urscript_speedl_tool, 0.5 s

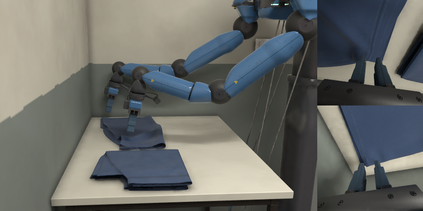R -263 400 1657, -27 96 -2, 7 0 -100, 23. L -113 387 1271, -19 98 -2, 7 0 -100, 23. Base. Camera 466, 0 22 97, 100 -1 0

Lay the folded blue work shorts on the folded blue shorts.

speedl(in_tool([0.013, 0.001, -0.024, 0.00, 0.02, 0.00]), a=5) # right
rq_move(116) # right
speedl(in_tool([0.063, -0.147, -0.039, 0.00, -0.01, 0.00]), a=5) # left
rq_move(116) # left
set_base([0.000, 0.000, 0.000])
